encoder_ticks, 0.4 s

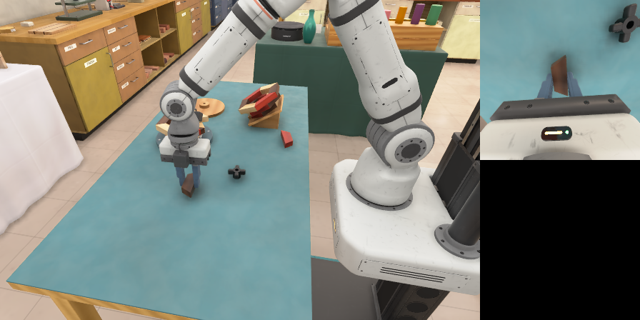R joints -12 27 109 0 43 99, 548 106 35, 0 0 -100, -100 -5 0, 27. Torso joints 434. Base. Camera 313 629 513, 16 -79 -59, -98 -19 0
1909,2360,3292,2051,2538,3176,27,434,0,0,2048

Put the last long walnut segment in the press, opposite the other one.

2006,2314,3265,2052,2611,3085,0,434,0,0,2048
